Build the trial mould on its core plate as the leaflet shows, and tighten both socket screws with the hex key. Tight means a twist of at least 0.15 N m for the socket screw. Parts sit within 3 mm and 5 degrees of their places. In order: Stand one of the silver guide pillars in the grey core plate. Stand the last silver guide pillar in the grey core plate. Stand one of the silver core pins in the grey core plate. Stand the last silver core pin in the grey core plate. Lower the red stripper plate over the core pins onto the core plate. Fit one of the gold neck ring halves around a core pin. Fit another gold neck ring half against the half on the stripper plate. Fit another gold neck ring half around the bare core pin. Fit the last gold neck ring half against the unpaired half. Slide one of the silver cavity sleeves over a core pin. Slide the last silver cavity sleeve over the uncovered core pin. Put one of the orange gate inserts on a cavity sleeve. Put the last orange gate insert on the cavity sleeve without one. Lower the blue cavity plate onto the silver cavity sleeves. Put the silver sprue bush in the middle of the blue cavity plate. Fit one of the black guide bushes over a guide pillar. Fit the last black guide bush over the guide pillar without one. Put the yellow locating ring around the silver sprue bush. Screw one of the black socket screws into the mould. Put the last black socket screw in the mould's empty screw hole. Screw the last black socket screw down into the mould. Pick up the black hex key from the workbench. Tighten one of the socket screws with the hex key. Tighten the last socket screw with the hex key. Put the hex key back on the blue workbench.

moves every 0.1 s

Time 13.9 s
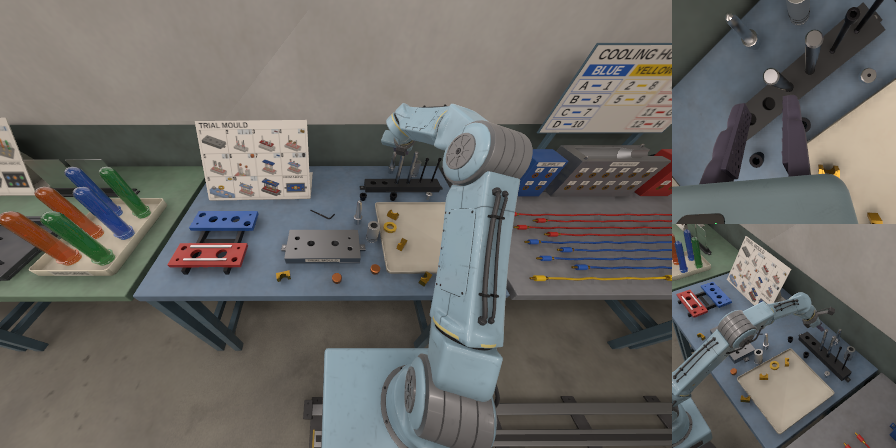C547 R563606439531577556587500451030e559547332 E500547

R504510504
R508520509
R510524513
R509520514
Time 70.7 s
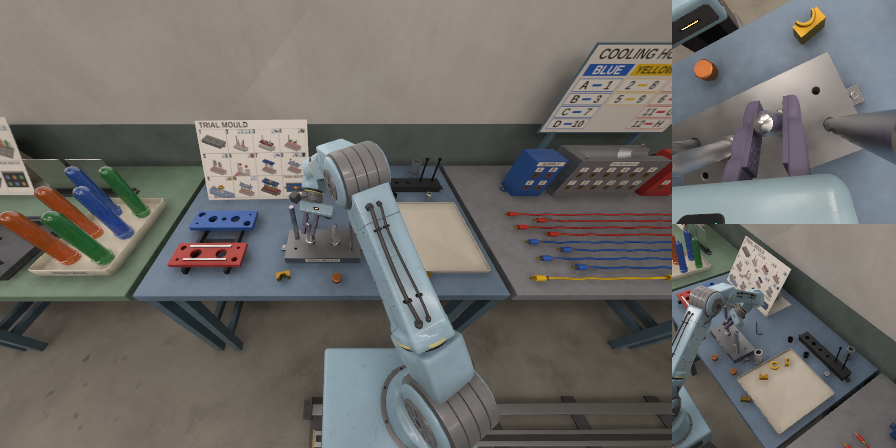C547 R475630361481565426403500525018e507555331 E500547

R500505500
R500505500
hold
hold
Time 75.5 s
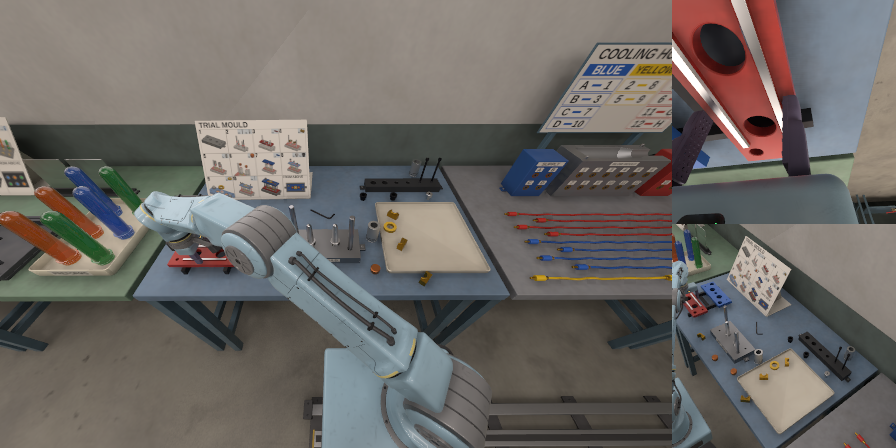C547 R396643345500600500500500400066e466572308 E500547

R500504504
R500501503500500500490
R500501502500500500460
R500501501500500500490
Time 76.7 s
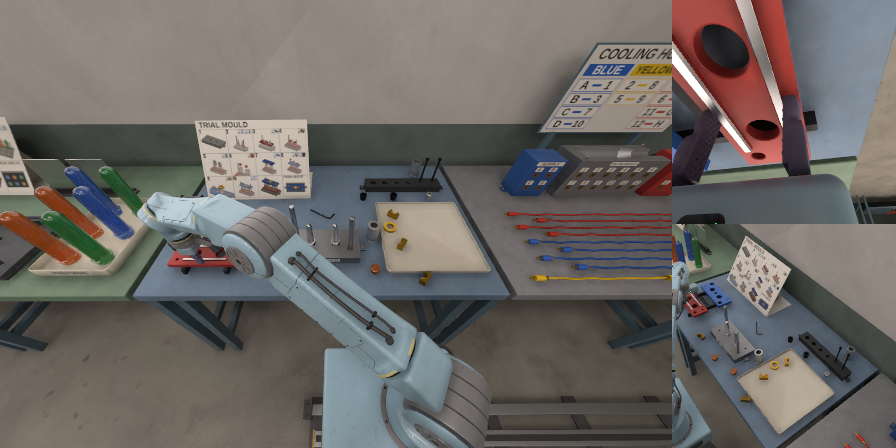C547 R396643346500600500500500400058e466573309 E500547

R500486500
R500485500
R500489500
hold
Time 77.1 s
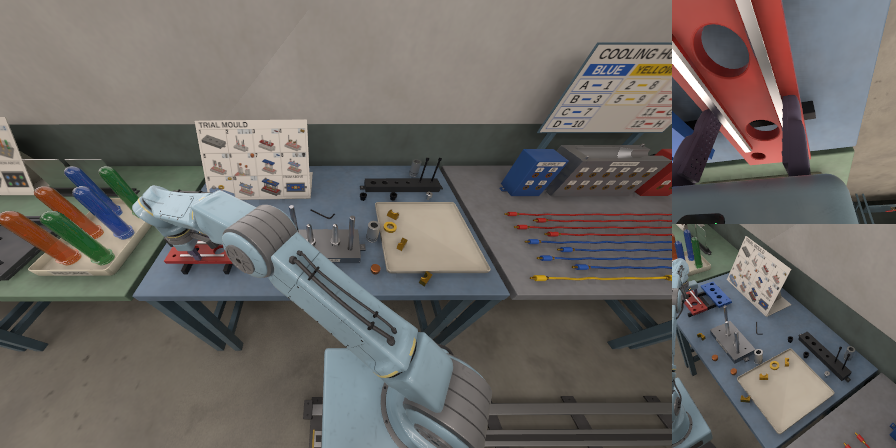C547 R396639346500600500500500400058e467572308 E500547

hold
hold
R501483500
R504467500
R513452501
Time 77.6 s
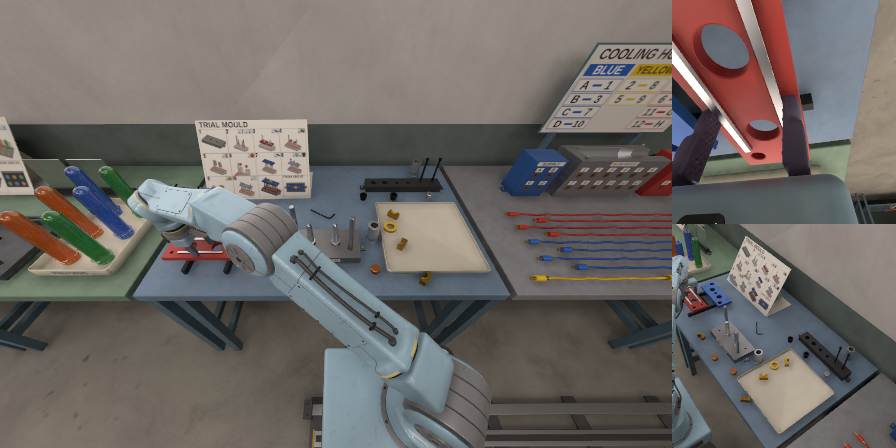C547 R397632346500600499500499400058e468569308 E500547

R523447503
R536448505
R545454505
R553460506
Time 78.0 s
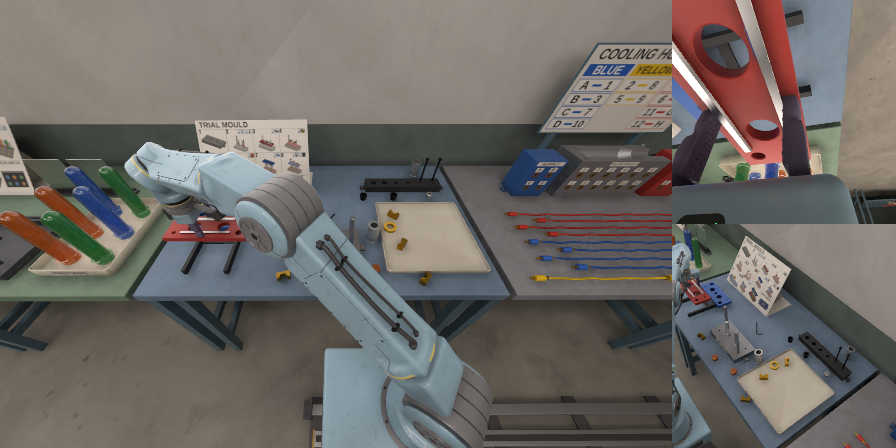C547 R411611348500600500500500400058e481552305 E500547

R557467507
R559475508501500499500
R561480508
R562484508
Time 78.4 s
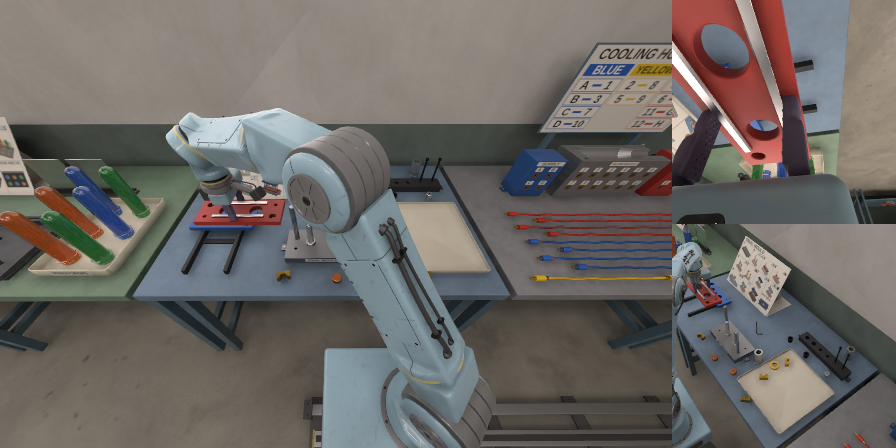C547 R437600351500600500500500400058e501535301 E500547

R563487508
R563492508
R564495508501500500500
R564500508
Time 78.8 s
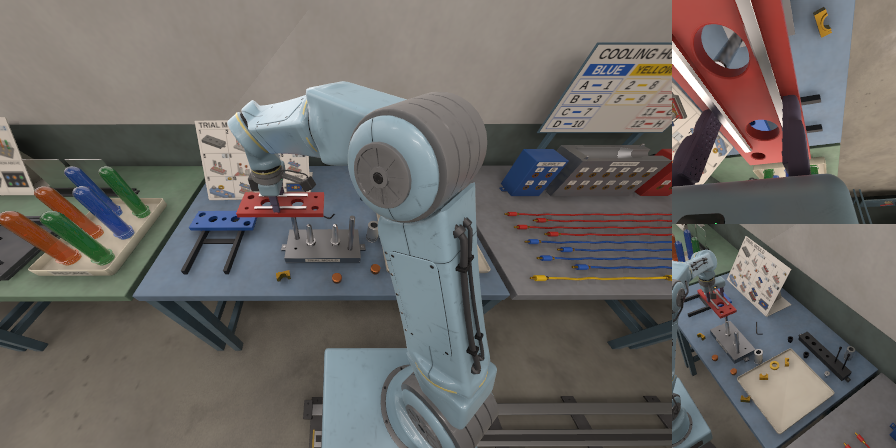C547 R464597354500600500500500400058e518525295 E500547

R560505508
R546510506
R529512504501500499500
R515507502
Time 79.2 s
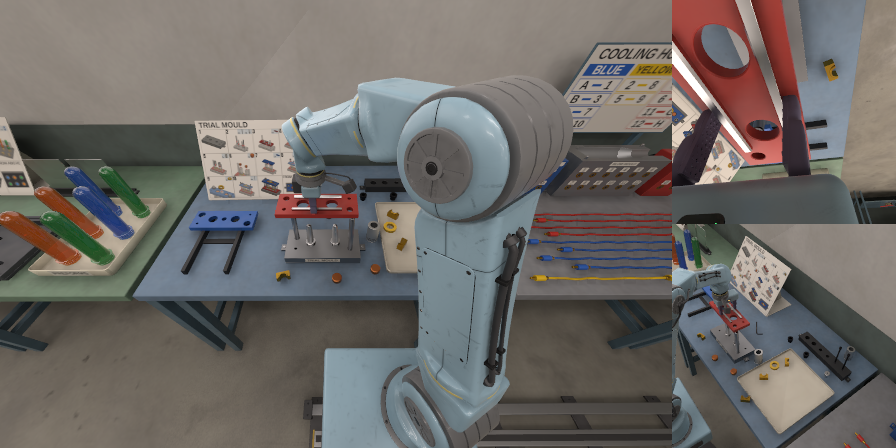C547 R485602356500600500500500400058e527522292 E500547

hold
R500498500
hold
hold
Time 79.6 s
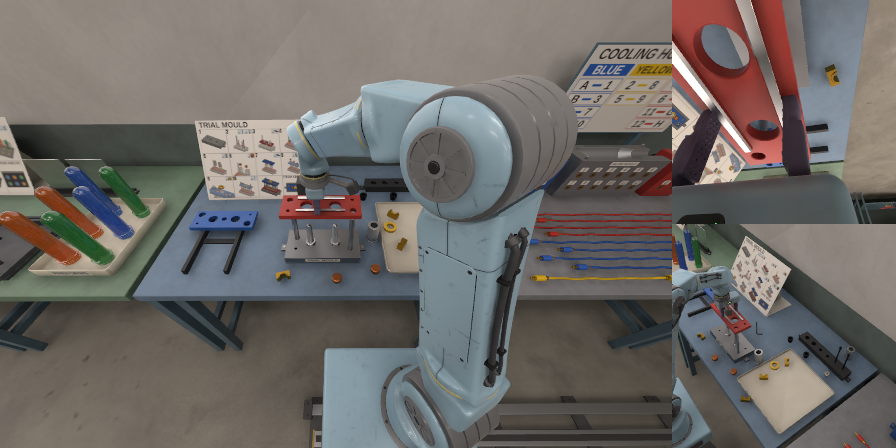C547 R486602357500600500500500400058e527522292 E500547

hold
R500499500
R500501500
R500503500
R500504500
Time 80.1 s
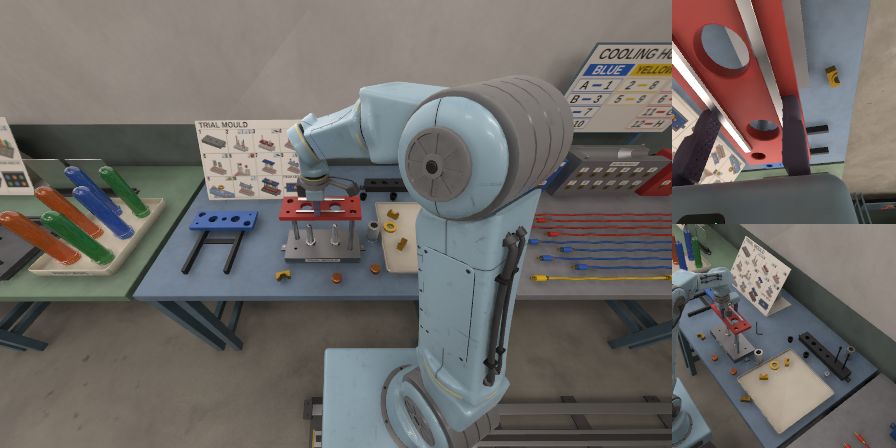C547 R486604357500600500500500400058e527522292 E500547

R500504500
R500504500
R500504500
R500504500
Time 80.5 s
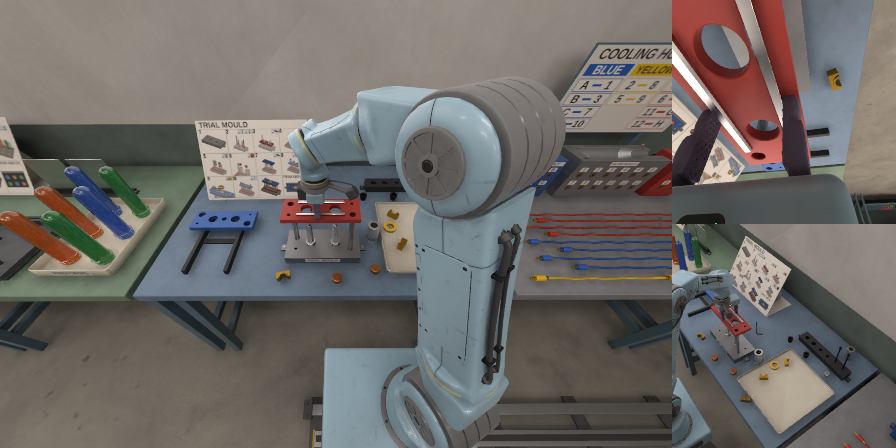C547 R486606357500600500500500400058e526522293 E500547

hold
R500499500
hold
hold
R500508500
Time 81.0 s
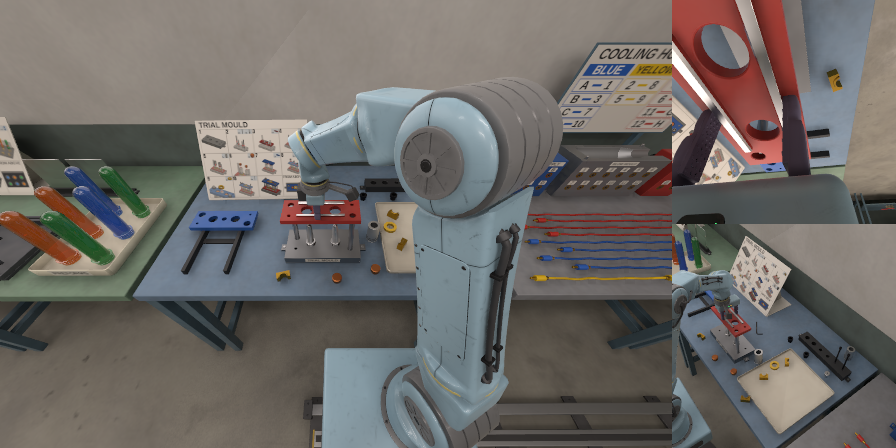C547 R486607357500600500500500400058e526522293 E500547

R500517500500500500500
R500521500
R500521500
R500523499
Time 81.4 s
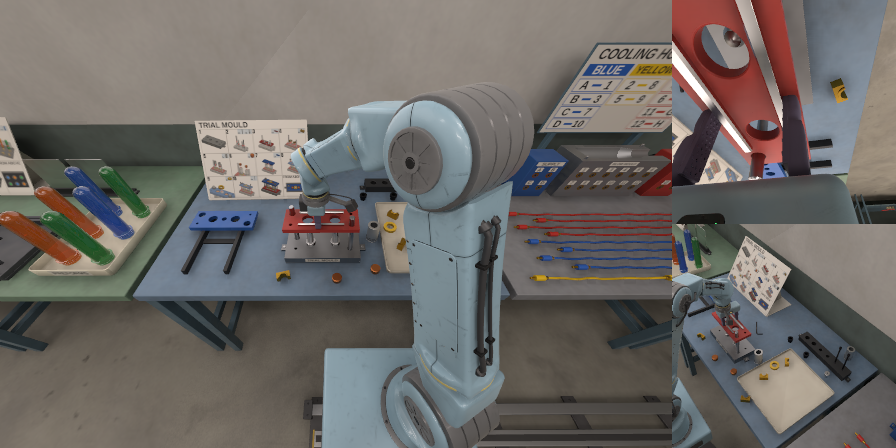C547 R486618357500600500500500400058e524524297 E500547

R500525499e491506509
R500524500e491506510
R500524500e493507511
R500522500e493507511
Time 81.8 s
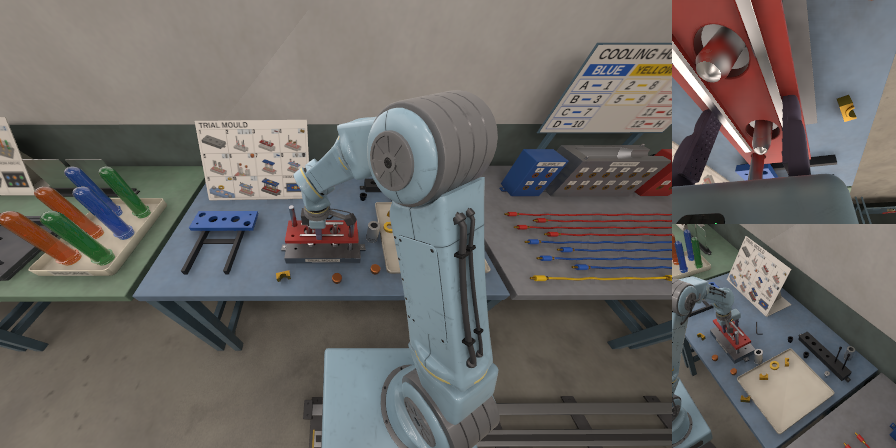C547 R486630357500600499500499400058e521527302 E500547

R500520500e493507510
R500517500e494506508
R500514499e496506507
R500510499e497504505
